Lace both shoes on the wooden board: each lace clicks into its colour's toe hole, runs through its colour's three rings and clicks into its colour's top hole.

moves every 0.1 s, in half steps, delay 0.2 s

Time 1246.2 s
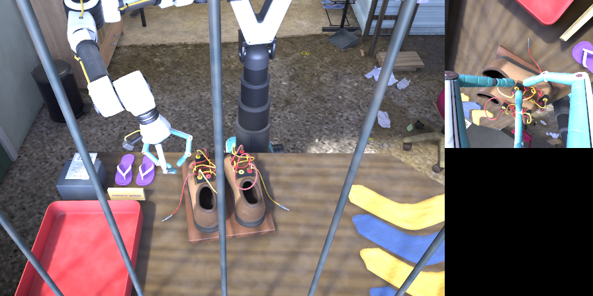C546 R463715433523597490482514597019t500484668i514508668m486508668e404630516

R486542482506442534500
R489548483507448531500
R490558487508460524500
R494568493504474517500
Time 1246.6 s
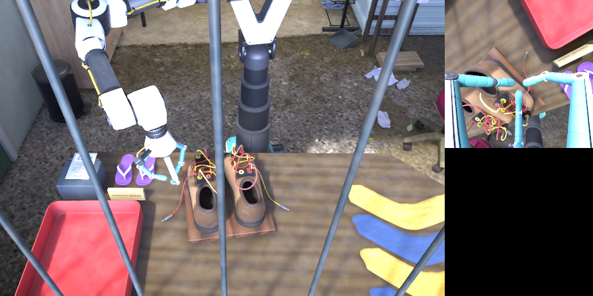C546 R459723430505600497448505585019t500484668i514508668m486508668e411630506

R496576499
R499582502
R501582503e513534488
R501568503e513524490
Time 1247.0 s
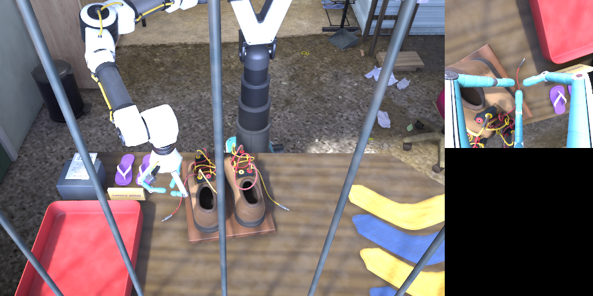C546 R457735429496600500436498577019t500484668i514508668m486508668e416634501

R503548503
R502524501
hold
R503502503
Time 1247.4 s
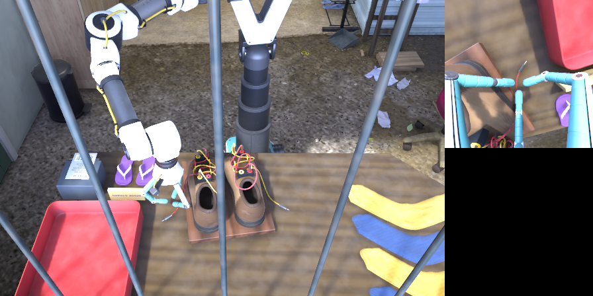C546 R457746429496600500436498577019t500484668i514508668m486508668e418637499

R503498503
hold
hold
R501508503501502498500
R501522503
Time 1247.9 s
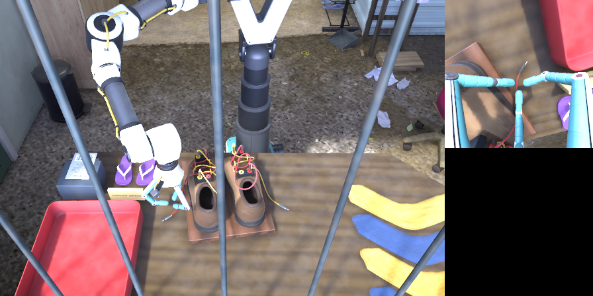C546 R457747429496600499436498577019t500484668i514508668m486508668e418637499

R502540505500504496500
R502552505500506496500
R500552506500504496500
R500546504500504496500
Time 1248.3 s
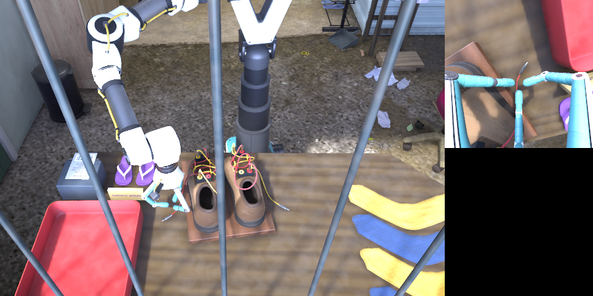C546 R458752429498600500437499578019t500484668i514508668m486508668e419640499

R501534503
R503524503
R504512501
R501504503
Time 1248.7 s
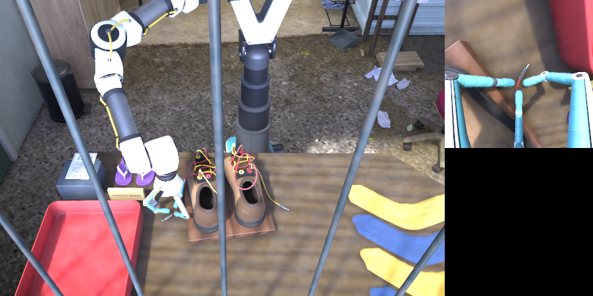C546 R458760429500600500439500579019t500484668i514508668m486508668e420644498

hold
hold
Rt500505500i496497500m504497501
hold
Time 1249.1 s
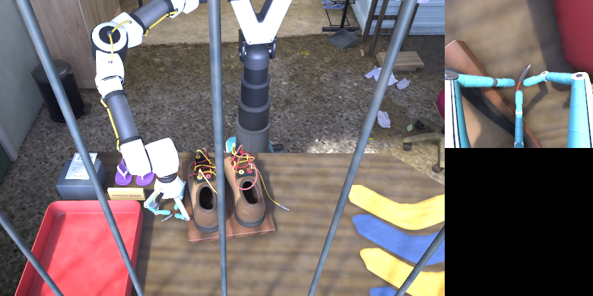C546 R458760429500600500439500579019t500484668i514508668m486508667e420645498

Rt500505500i495497500m504497500
Rt500505500i495498500m505497500
Ri495498500m505497500
Rt500504501i495497500m505498500
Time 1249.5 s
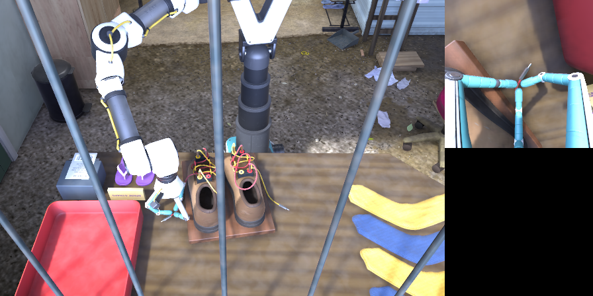C546 R458761429500600500439500579006t500491667i508505668m492505668e420645498

Rt500504501i495497500m505497500
Rt500505500i495497499m505497499
Rt500506500i499499499m505497499
Rt500501499m506496498
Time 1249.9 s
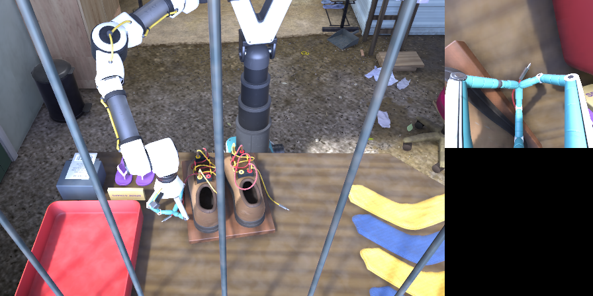C546 R458760429500600500439500579000t500494669i506504669m495503669e420645498

Rt500505496i494495495m506496495
Rt500512491i485490489m515491489
Rt500520486i477486482m522487482
Rt500521484i475485480m525485479
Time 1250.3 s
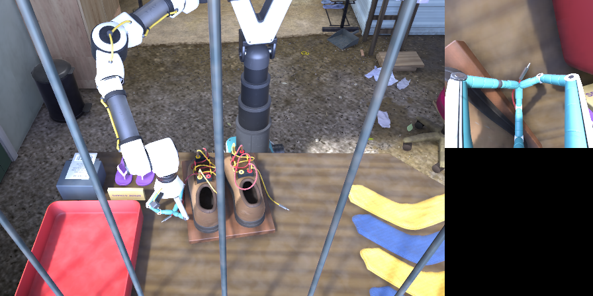C546 R458760429500600500439500579000t500494668i506504668m496503669e420645498

Rm524485480
Rt500520486i476485482
hold
hold
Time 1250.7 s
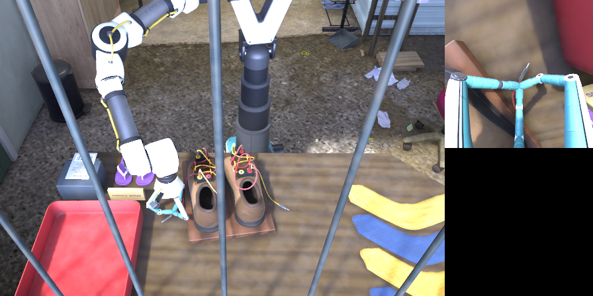C546 R458761429500600500439500579000t500496666i505504667m497503668e420645498

hold
hold
R501492503
R501480503
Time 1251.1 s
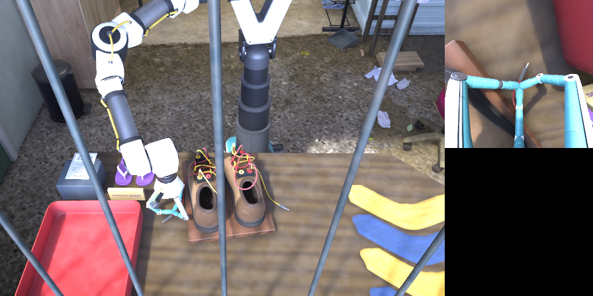C546 R458761429500600500439500579000t500496666i505504667m497503668e420645498

R502454501
R504424501
R504398501
R503382503500498500500
